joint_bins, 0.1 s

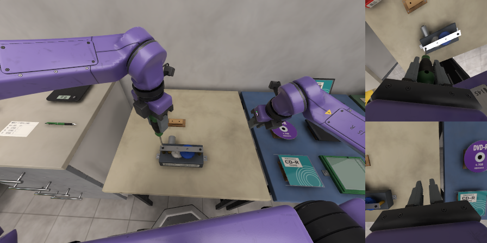R joints 157 96 39 137 47 114 11, 398 -334 152, 30 -3 -95, -9 -100 0, 20. L joints 133 25 75 108 97 101 -3, 386 26 240, 1 -1 -100, -72 -69 0, 35. Torso joints 666. Base. Head -8 52. Camera 124 -11 575, 61 -9 -79, -15 -99 0

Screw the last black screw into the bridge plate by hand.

128 128 128 128 128 128 128 53 128 128 128 128 128 128 129 69 128 128 128 128 128 128
